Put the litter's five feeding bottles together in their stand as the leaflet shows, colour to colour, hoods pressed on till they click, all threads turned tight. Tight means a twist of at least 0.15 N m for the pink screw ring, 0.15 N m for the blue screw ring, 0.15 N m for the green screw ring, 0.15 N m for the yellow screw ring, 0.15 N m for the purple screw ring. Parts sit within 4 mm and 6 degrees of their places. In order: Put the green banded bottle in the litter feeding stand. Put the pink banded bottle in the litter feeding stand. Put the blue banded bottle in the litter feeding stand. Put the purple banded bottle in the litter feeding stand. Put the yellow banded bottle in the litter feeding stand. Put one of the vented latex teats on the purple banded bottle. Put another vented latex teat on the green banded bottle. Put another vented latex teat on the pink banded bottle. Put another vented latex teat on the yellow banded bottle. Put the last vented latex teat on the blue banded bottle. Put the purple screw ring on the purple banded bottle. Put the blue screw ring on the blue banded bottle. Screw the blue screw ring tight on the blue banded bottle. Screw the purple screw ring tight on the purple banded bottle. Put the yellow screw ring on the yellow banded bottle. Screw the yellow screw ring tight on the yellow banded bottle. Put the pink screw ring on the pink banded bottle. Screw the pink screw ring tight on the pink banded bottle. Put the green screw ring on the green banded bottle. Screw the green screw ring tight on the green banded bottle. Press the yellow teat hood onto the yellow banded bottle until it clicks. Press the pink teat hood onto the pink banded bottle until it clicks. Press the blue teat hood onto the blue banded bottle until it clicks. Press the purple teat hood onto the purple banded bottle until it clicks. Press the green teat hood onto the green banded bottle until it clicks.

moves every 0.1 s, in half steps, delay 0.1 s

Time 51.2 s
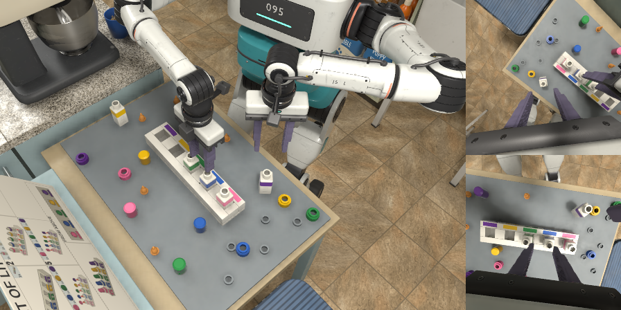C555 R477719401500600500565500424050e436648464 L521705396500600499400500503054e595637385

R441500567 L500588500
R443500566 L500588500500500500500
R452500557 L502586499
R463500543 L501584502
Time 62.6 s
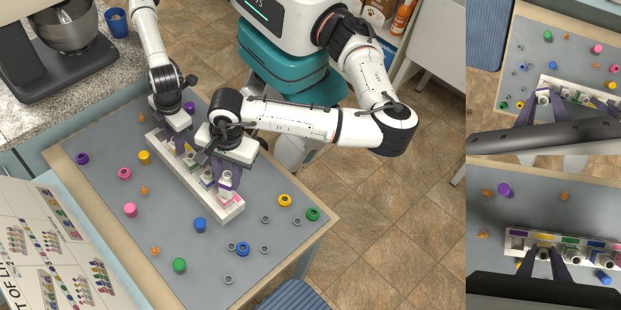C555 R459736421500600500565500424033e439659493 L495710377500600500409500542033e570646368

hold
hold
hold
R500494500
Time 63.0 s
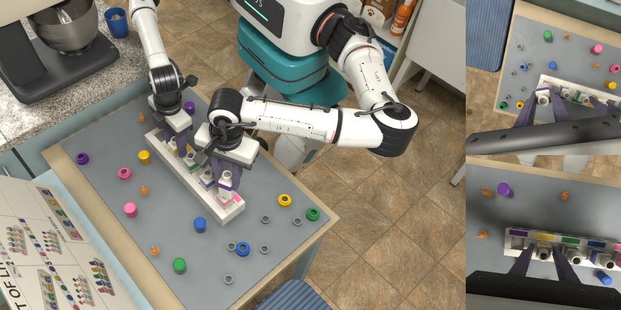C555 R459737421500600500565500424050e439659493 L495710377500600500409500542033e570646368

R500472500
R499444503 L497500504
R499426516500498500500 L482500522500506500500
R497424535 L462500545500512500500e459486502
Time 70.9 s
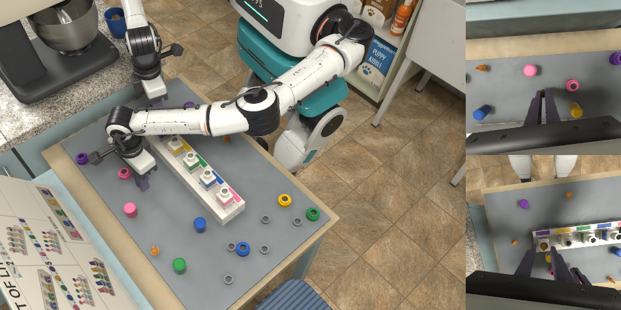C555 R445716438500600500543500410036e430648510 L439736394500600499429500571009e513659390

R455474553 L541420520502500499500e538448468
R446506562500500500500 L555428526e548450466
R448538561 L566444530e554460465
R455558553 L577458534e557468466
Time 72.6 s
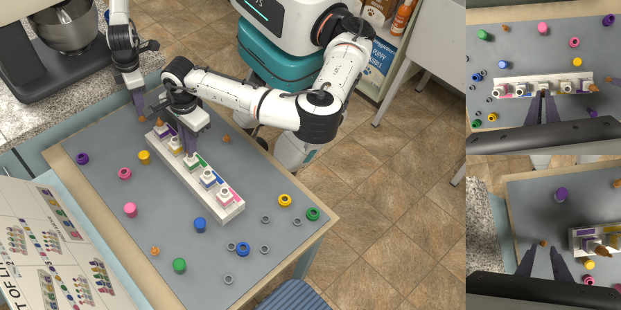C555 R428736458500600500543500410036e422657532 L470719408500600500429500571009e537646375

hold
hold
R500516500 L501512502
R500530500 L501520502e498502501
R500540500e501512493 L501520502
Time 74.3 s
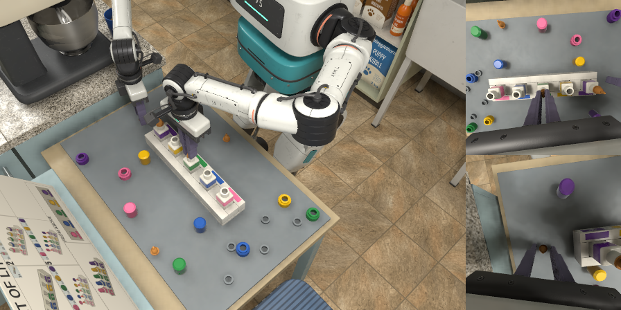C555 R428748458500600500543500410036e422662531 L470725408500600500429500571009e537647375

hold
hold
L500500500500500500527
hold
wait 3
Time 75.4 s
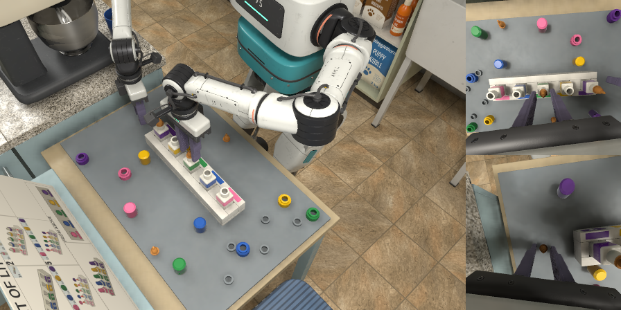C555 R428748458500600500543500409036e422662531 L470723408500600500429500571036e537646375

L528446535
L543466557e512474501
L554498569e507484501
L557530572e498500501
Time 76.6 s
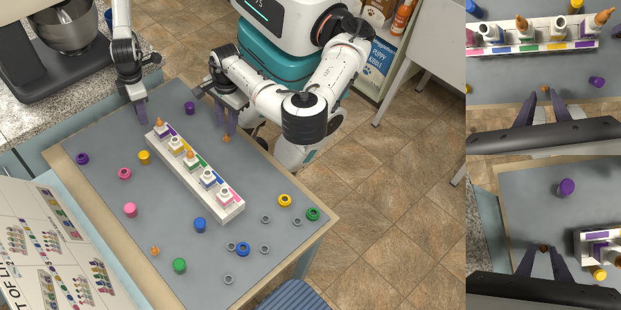C555 R428747458500600500543500410036e422662531 L495736439500600500429500571036e532650377

hold
L496514500
L496530500
L498540501
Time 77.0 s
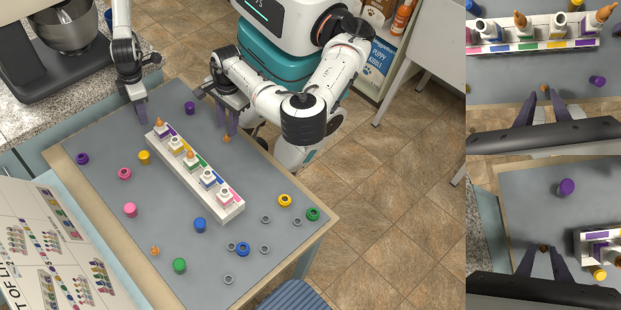C555 R428747458500600500543500410036e422662531 L494740439500600500429500571036e531652377

L500542500
L500536500
L500524500
L500512500
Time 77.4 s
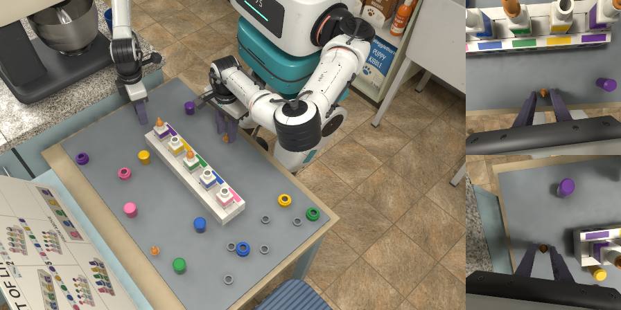C555 R428747458500600500543500410036e422662531 L494747439500600500429500571036e530656377

hold
hold
hold
R500500500500500500464 L500500500500500500464
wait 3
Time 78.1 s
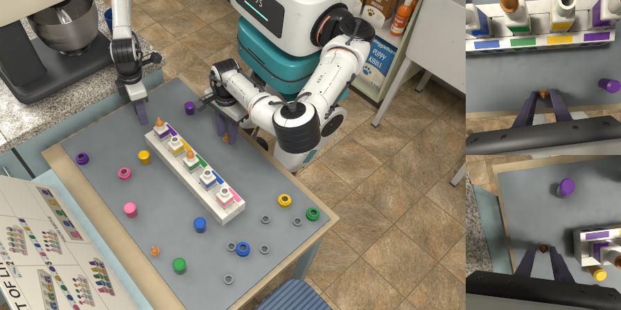C555 R428747458500600500543500409036e422662531 L494748439500600500429500571036e530657377

hold
hold
hold
hold
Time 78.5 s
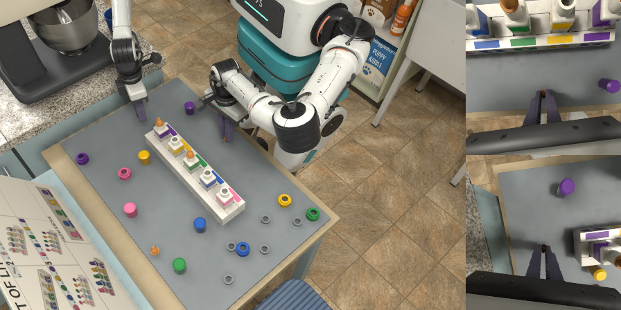C555 R428747458500600500543500410009e422662531 L494748439500600500429500571009e530657377

R500488500 L500484500
R499464498 L499458498
R504436494 L499436480e525456492
R511418490 L500428455
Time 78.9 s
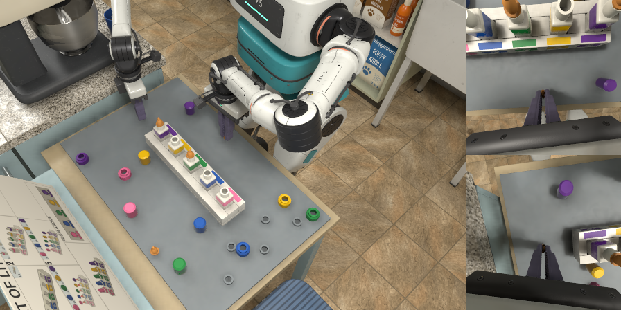C555 R428742458500600500543500410009e422658531 L494742438500600500429500571009e532651376

R516408483 L501428433
R520408477 L500436418
R527414469 L501444411
R535424458 L501450406
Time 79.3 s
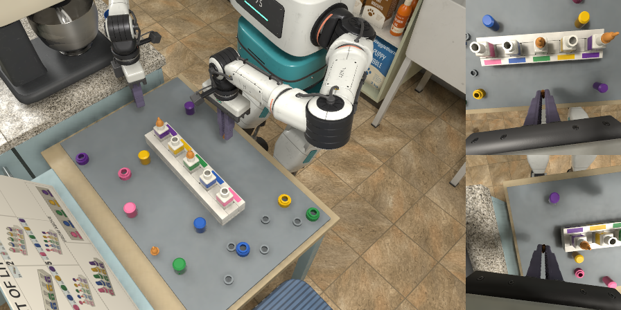C555 R431722453500600500543500410009e423649527 L494727423500600501429499571009e549646371

R547442446 L501462402
R557468434e527476429 L499476398e556498492
R562490427 L500488395e547504495
R563498425 L500496395e540510496
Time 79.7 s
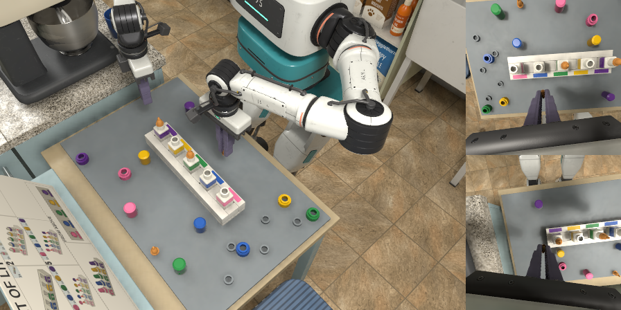C555 R442712441500600501543500410009e429644512 L494719401500600501429500571009e562646368

R564504426 L500502404e534510497
R562510427 L501504420e521506498
R550524442 L500502446
R531540463 L502502477
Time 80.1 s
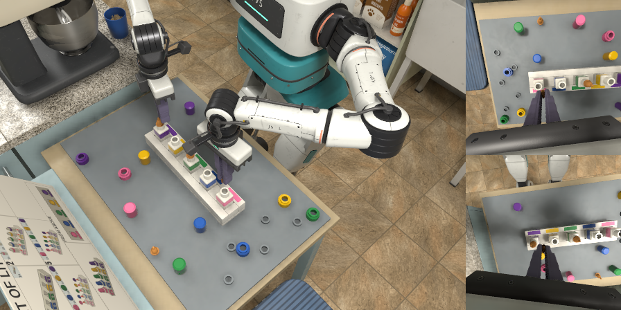C555 R456713425500600501543501410009e438646496 L494719382500600501429500571009e567647368

R514538482
R504520494 L498500501
hold
hold
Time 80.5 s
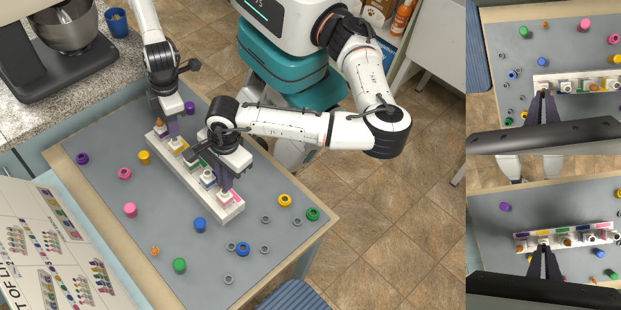C555 R459720421500600500543500410009e440649494 L494719381500600500429500571009e568647368

hold
R501510502 L500512500
R501520502 L500522500
R500520500 L500520500
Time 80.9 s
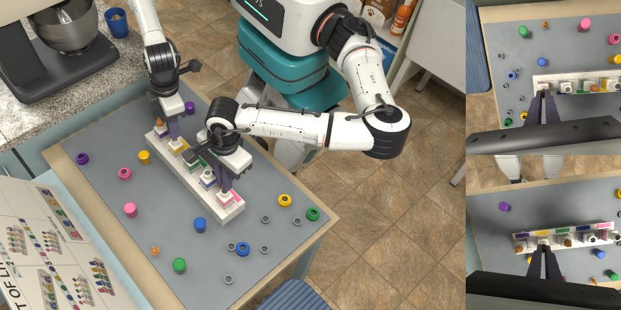C555 R459722422500600500543500410009e439650494 L494722381500600500429500571009e567648368

R499512498 L498512501
R500512500 L498512501
R500514500 L500514500
R500510500 L500510500
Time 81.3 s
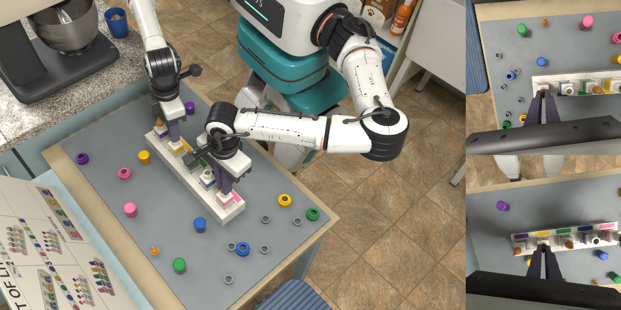C555 R459725421500600500543500410009e439651494 L493725381500600500429500571009e567649368

hold
hold
R500502500500500500523 L500500500500500500523
hold
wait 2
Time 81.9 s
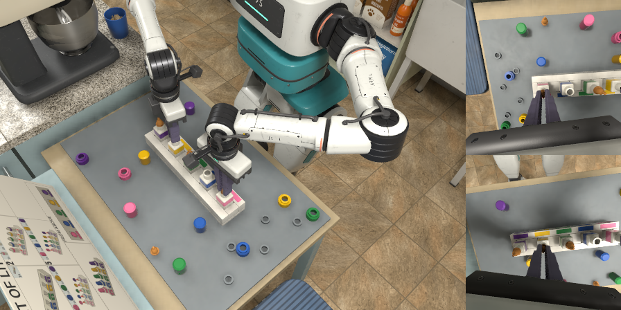C555 R459725421500600500543500410009e439651494 L493725381500600500429500571009e567650368

hold
hold
hold
hold
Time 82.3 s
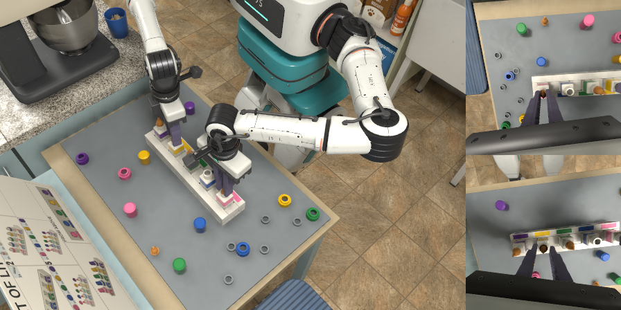C555 R459725421500600500543500410032e439651494 L493725381500600500429500571032e567650368

R500494500 L500496500
R498472501 L500474500
R498448501 L500448500
R499438503 L502436499
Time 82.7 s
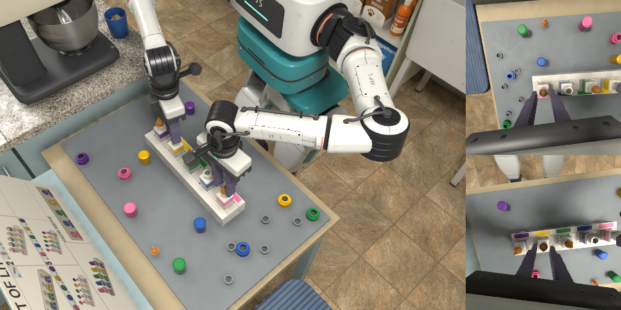C555 R459719422500600500543500410032e439649494 L493720381500600500429500571032e567648368

R499440503 L502440499
R498464501 L500464500e502480504
R500488500 Le499486503
hold
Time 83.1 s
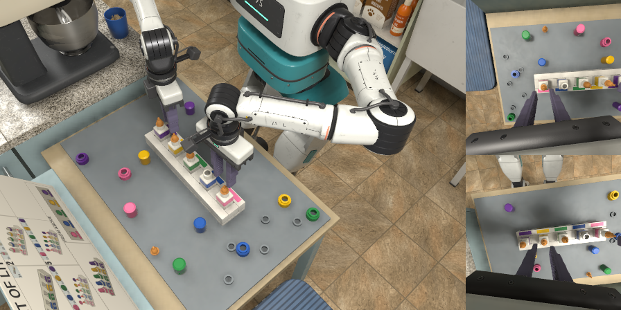C555 R458711422500600500543500410032e440645495 L494711381500600500429500571032e568644369

hold
B501500501
B510500511
L500500500 B523501526
B533501536
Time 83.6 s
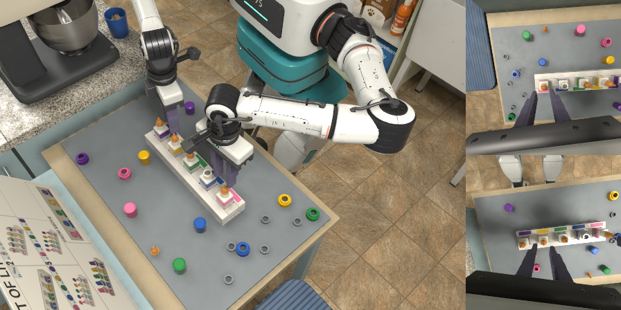C555 R458711419500600500545500411032e437645488 L494711379500600500428500569032e569644367

R499504494 L500504496 B533501535
B521500522
R502498504
R501496506 L500496504
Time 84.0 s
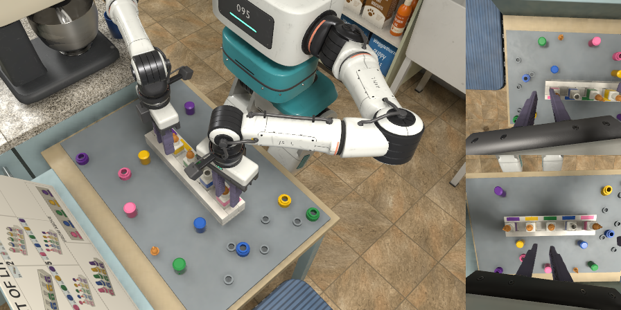C555 R456712404500600501552500415032e430645475 L496712367500600500422500563032e571644363

hold
hold
hold
hold
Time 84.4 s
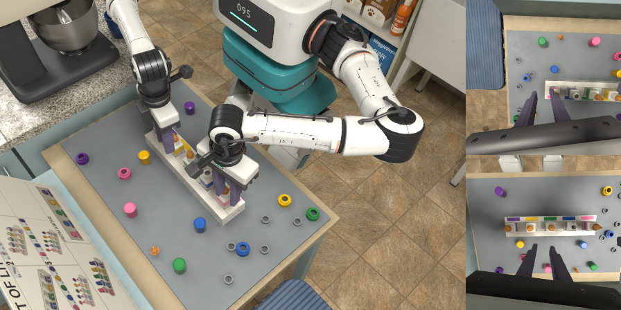C555 R456711405500600500552500414032e430645476 L496711368500600500422500563032e571644363

hold
hold
L478506491500484500504
L455514480500468500500
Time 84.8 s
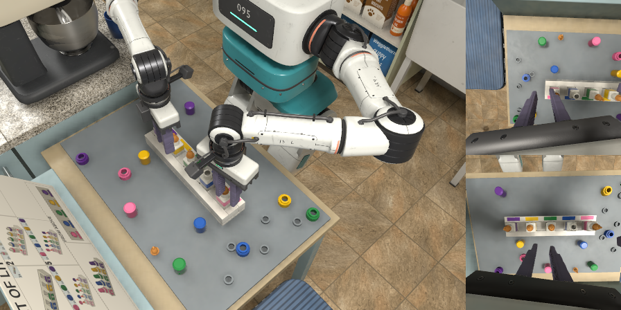C555 R457711405500600500552500414032e430645476 L494712367500600500419500559032e569644363

L433524473500462500500
L422532469500462500500
L419540466498462501500e418508505
L421546465498462501500e418512509
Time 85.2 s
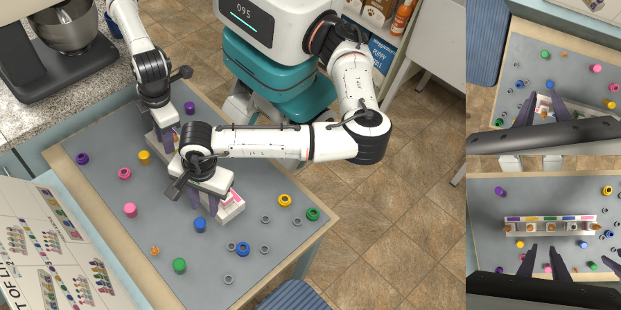C555 R456711405500600500552500414032e430645476 L476720360501600500405501530036e552646363

L422550467498462501500e419520513
L422552467499460503500e421530516
L423552466499460503500e416530523
L426550467498462501500e413536531
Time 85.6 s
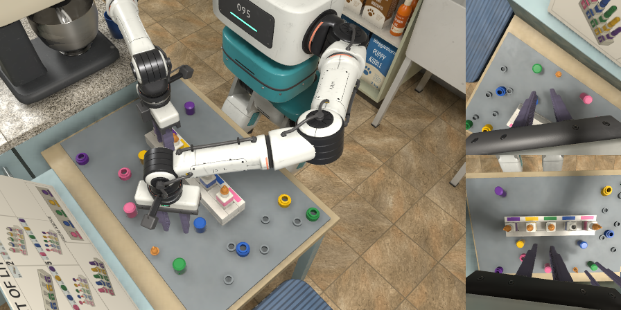C555 R456711405500600500552500414032e430645476 L461730354501600501400501505036e534651368

L436540473496462502500
L450532480496464502500
L471516487498478501500
hold
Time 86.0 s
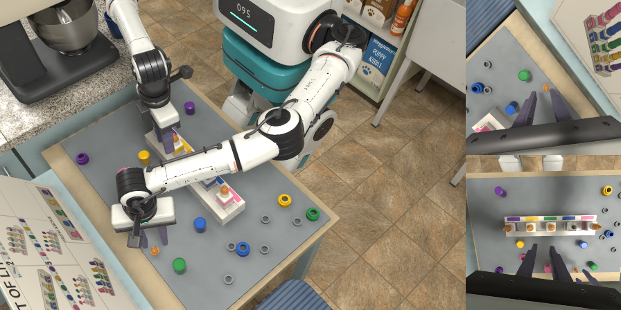C555 R456711405500600500552500414032e430645476 L450736350501600501402501481036e520658374

L499500498
hold
L499502498
L495514498
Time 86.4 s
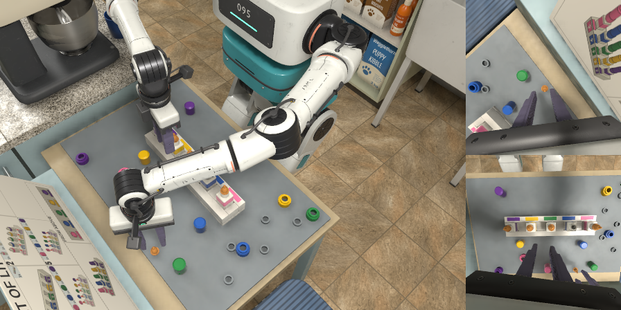C555 R456711405500600500552500414032e430645476 L450736349500600500402500481036e520658374

L494530501
L496540502
L498540501
L499534498
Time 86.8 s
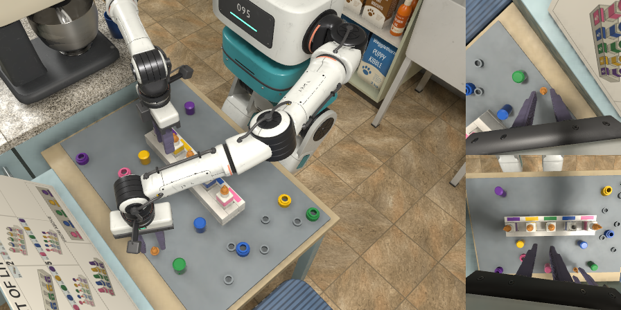C555 R456711405500600500552500414032e430645476 L449744349501600500402501481036e518663376

L499526498
L500514500
hold
hold
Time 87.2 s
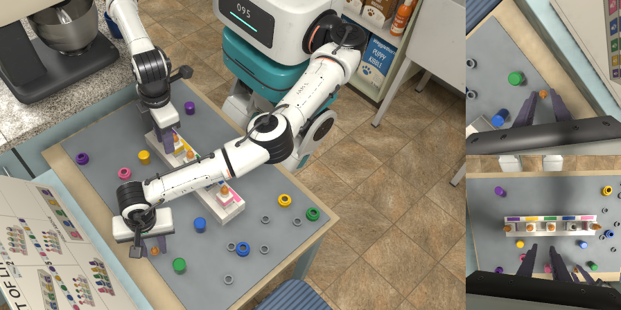C555 R456711405500600500552500414032e430645476 L449748349500600500402500481036e517665376

hold
R500500500500500500520 L500500500500500500464
hold
hold
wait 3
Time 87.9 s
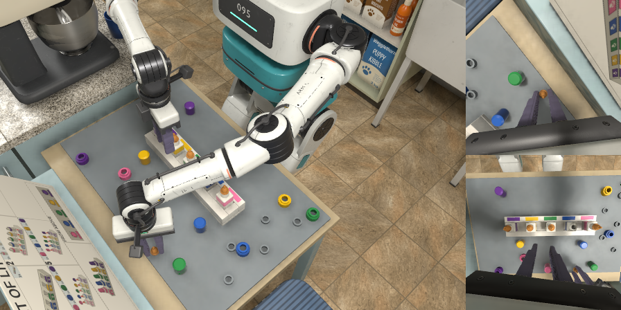C555 R456711405500600500552500414032e430645476 L449747349500600500402500481011e517665376

hold
hold
hold
hold
